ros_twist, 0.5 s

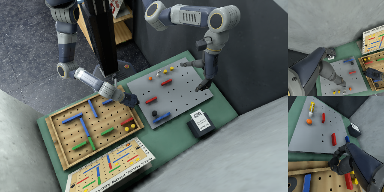R 507 -96 71, 0 0 -100, 52 86 0, 24, tips 15 27 125, 24 65 125, 7 67 125, -10 42 56, -22 42 51. L 648 96 464, -30 -29 -91, -93 -13 34, 96, tips 15 12 123, 21 -106 124, 4 -106 125, -13 -107 122, -28 -104 102. Base. Camera 808 -269 1035, -29 26 -92, 50 86 8

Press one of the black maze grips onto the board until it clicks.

right_twist: {linear: {x: -0.001, y: 0.000, z: -0.040}, angular: {x: 0.00, y: 0.00, z: 0.00}}
right_gripper: {position: 0.009}
right_thumb: {thumb_x: 0.000, thumb_y: 0.000, thumb_z: 0.000}
right_index: {index_x: 0.000, index_y: 0.000, index_z: 0.000}
right_middle: {middle_x: 0.000, middle_y: 0.000, middle_z: 0.000}
right_ring: {ring_x: 0.000, ring_y: 0.000, ring_z: 0.000}
right_little: {little_x: 0.000, little_y: 0.000, little_z: 0.000}
left_twist: {linear: {x: -0.002, y: 0.001, z: 0.001}, angular: {x: 0.00, y: 0.00, z: 0.00}}
left_gripper: {position: 0.096}
left_thumb: {thumb_x: 0.000, thumb_y: 0.000, thumb_z: 0.000}
left_index: {index_x: 0.000, index_y: 0.000, index_z: 0.000}
left_middle: {middle_x: 0.000, middle_y: 0.000, middle_z: 0.000}
left_ring: {ring_x: 0.000, ring_y: 0.000, ring_z: 0.000}
left_little: {little_x: 0.000, little_y: 0.000, little_z: 0.000}
cmd_vel: {linear: {x: 0.000, y: 0.000}, angular: {z: 0.000}}
